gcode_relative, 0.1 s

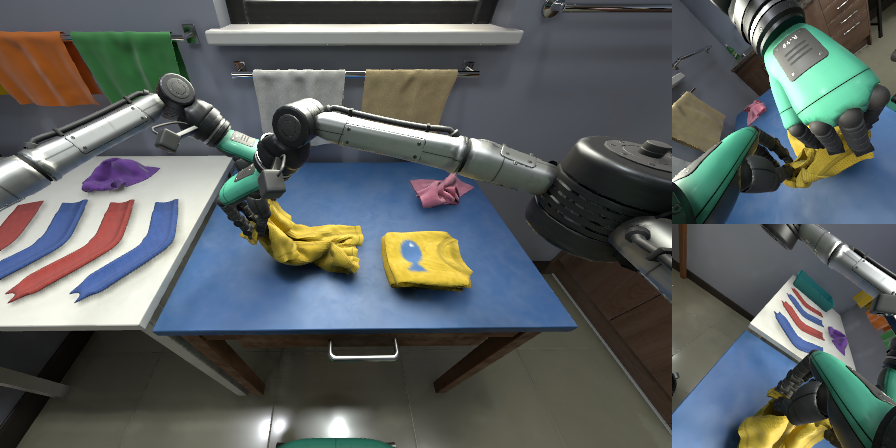R 483 150 896, 0 0 -100, 6 100 0, 0, tips 14 36 125, 21 50 125, 4 52 126, -12 47 122, -27 49 110. L 597 151 893, 0 -5 -100, -6 100 -5, 0, tips 17 -47 124, 23 -62 126, 2 -49 125, -12 -48 122, -28 -50 109. Base. Head 0 33. Camera 182 0 1219, 70 0 -71, 0 -100 0

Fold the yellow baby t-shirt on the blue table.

T1 G91 G1 X0.0 Y7.5 Z-6.7 A-0.1 B-0.2 C0.3 S0.0
T2 G91 G1 X0.6 Y8.1 Z-7.1
